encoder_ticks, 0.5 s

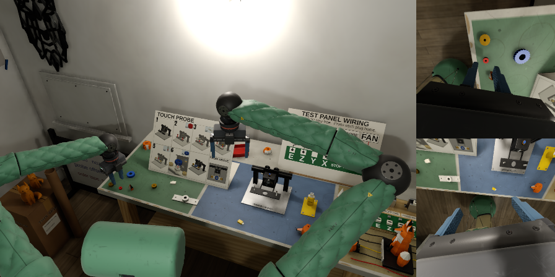R joints 133 49 -103 114 -57 97 -116, 610 -199 323, 0 0 -100, 0 -100 0, 110. L joints 124 53 -125 109 106 -78 102, 739 322 64, 0 1 -100, 81 -59 0, 34. Torso joints 509. Base. Camera -307 -214 1078, 80 8 -60, 6 -100 -5
3566,2607,871,3346,1402,3152,725,110,3454,2654,629,3283,3252,1162,3206,34,509,0,0,2048

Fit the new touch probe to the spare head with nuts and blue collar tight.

3567,2607,871,3346,1402,3152,725,110,3425,2658,643,3284,3237,1167,3276,34,509,0,0,2048
